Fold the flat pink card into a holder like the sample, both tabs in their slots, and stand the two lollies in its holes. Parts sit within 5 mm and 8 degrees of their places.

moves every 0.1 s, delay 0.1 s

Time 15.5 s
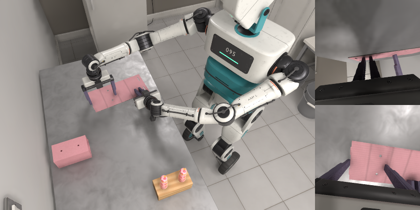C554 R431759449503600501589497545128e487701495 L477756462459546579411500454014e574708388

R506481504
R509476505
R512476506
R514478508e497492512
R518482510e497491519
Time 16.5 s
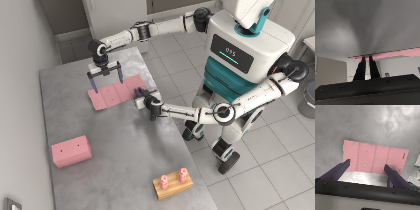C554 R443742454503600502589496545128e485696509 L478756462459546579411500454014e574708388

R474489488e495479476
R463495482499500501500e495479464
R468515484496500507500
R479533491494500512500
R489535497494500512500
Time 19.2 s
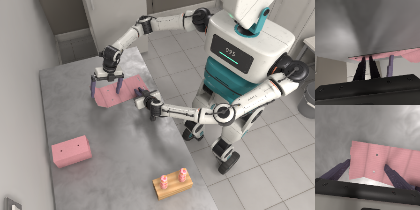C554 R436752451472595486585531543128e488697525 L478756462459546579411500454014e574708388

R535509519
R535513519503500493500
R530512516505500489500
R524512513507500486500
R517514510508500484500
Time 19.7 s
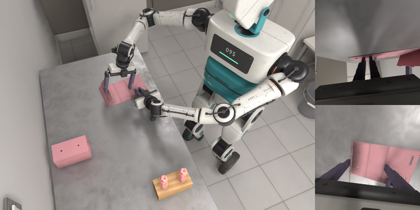C554 R453754459478597489586524544128e492694537 L478756462459546579411500454014e574708388

R510513506508500483500
R505511504507500485500
R503508502506500489500
R501506501503500494500
R500506501
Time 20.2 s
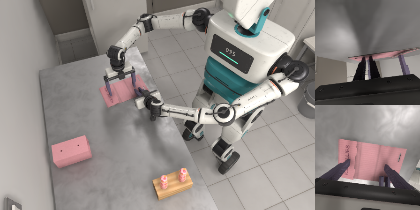C554 R457757462501600501589499545128e489697529 L478756462459546579411500454014e574708388

R498499500501500497500
R495490499502500496500
R483478492
R471473486
R464486483
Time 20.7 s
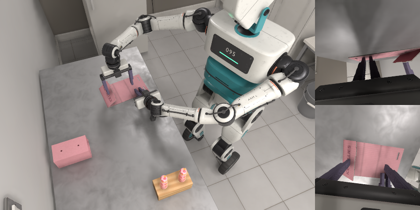C554 R453750460504600502589496545128e488696524 L478756462459546579411500454014e574708388

R464506483501500499500
R479526491501500498500
R496537500501500498500
R506531505
R508516506500500500500
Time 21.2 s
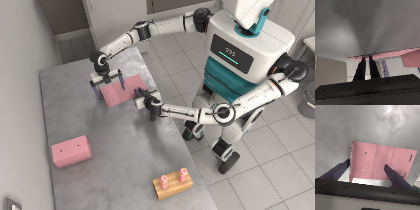C554 R444757455508600504589491545128e485696510 L478756462459546579411500454014e574708388

R507501505
R505491504501500498500
R506479504502500496500
R510472506502500495500
R512476507502500495500e497487503
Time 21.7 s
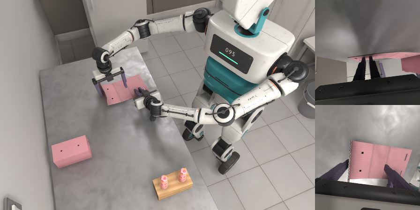C554 R447751456508600504589491545128e485696514 L477756462459546579411500454014e574708388

R512485507e497486505
R505499504e498490502
R496511499e499498494
R487523495501500499500e499504488
R482529492500500502500
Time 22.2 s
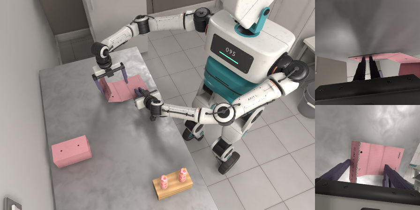C554 R448747457510599505589489545128e484690515 L478756462459546579411500454014e574708388

R485526494499500502500
R492520496
R496512499
hold
hold
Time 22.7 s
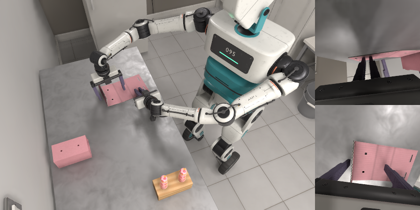C554 R444757455508600504589491545128e484693511 L478756462459546579411500454014e574708388

hold
R503506503500500500500
R508506506499500501500
R510493507500500499500
R511478506502500495500
R518476509504500492500
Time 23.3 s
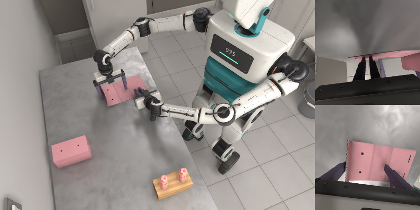C554 R446756457506600503589493545128e485693515 L478756462459546579411500454014e574708388

R526481513504500492500
R534490517504499492500e502491518
R535497519503499493500e504493523
R530492517501500497500e505493524
R525485514499500501500
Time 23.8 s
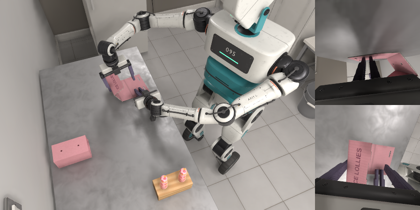C554 R460745463514599508588484545128e486689523 L478756462459546579411500454014e574708388

R524485513498500503500
R527489514498500503500
R529496515498500503500
R528501515498500503500
R525507513498500502500
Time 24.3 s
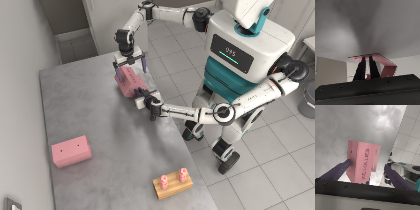C554 R474738471506600504589493545128e491684539 L478756462459546579411500454014e574708388

R521510511499500502500
R515511509499500501500
R510510506499500500500
R504507503
hold
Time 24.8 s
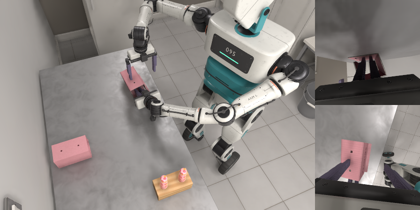C554 R486741476500600500589500545128e498679550 L478756462459546579411500454014e574708388

R497504500501500499500
hold
hold
R498504500
R499505501
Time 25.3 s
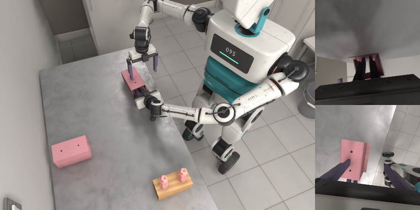C554 R486741477500600500589500545128e498679550 L478756462459546579411500454014e574708388

hold
hold
hold
hold
R497503500500500499491
hold
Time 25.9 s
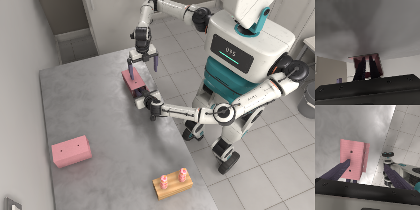C554 R487742477500600500589500545128e498679551 L478756462459546579411500454014e574708388

hold
hold
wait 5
R497505500
R499508501
R502511503
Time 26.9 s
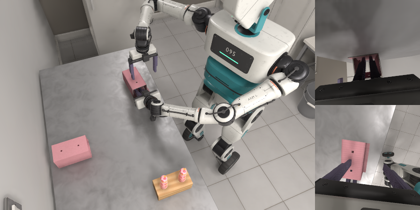C554 R487742477499600500589501545119e498679551 L478756462459546579411500454014e574708388

R504514505
R505517506
R503517505
hold
hold
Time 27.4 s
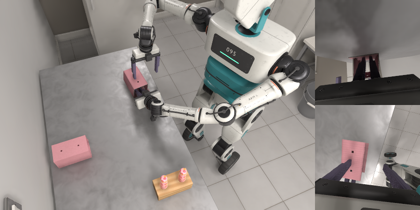C554 R489743478495600497589506545119e501677554 L478756462459546579411500454014e574708388

R499512503
R499508502
R498505501
R497503501503500494509
R497503501
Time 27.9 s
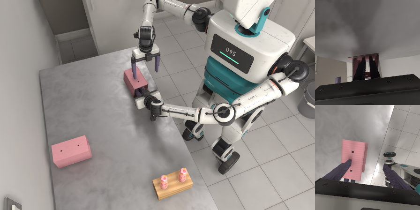C554 R489742478497600498589504545119e500677554 L478756462459546579411500454014e574708388

hold
hold
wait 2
R496505500
hold
hold
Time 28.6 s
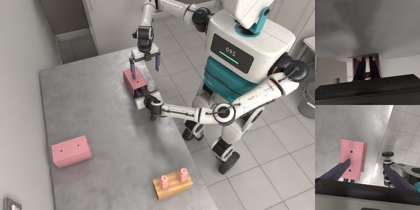C554 R489742478499600499589501545128e500678553 L478756462459546579411500454014e574708388

R497503500
R497502500
R496502500
R496502500
hold
hold
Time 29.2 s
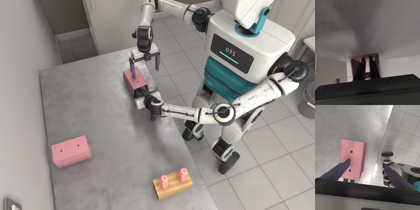C554 R489742478500600500589500545128e499678553 L478756462459546579411500454014e574708388

hold
hold
R493503498
R489503497
R488503496
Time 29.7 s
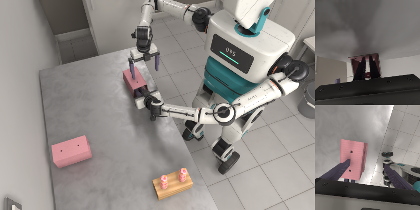C554 R488741478500600500589500545128e499678552 L478756462459546579411500454014e574708388

R488503496
R491503497
hold
R497504500
hold
hold
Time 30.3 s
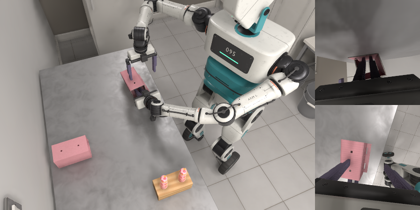C554 R485741476500600500589500545128e497680550 L478756462459546579411500454014e574708388

R500504501
R502504502
R501503502
hold
hold
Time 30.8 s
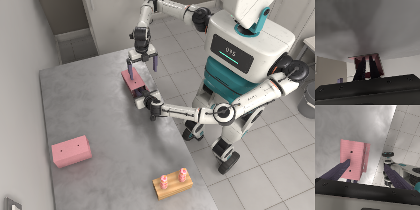C554 R486742477500600500589500545128e498679551 L478756462459546579411500454014e574708388

R498503501
R499503501
hold
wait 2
R499504501
hold
